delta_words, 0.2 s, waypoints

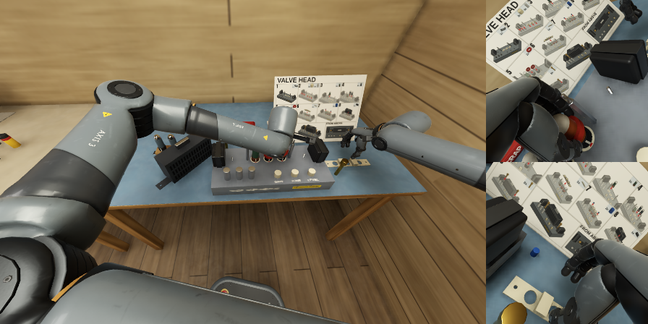R 438 469 476, 1 100 1, -5 -1 100, 50, tips 17 13 124, 27 80 125, 6 80 125, -13 40 66. L 161 451 461, 0 100 1, -37 1 -93, 33, tips 17 -22 124, 26 -72 125, 6 -72 125, -13 -40 62. Camera 1356, 0 75 66, 100 0 0

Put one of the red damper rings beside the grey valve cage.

R left 18 up 43 near 2 ccw 1 open 2t500499500i500501500m500501500r500500500 L up 35 near 1 tipaway 0 close 15t502478494i499510498m500511497r500500497
